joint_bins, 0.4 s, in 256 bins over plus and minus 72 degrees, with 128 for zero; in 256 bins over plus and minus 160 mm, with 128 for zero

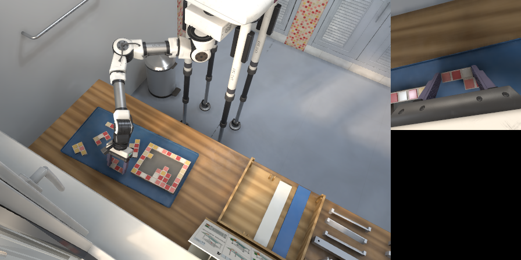R joints 48 97 -106 96 -106 51 48, 876 8 25, 48 10 -87, 17 -98 -1, 73. Torso joints 566. Base. Camera 1126 572 1263, -44 -28 -85, -60 80 5

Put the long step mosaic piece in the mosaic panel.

128 131 131 130 130 131 131 155 128 128 128 128
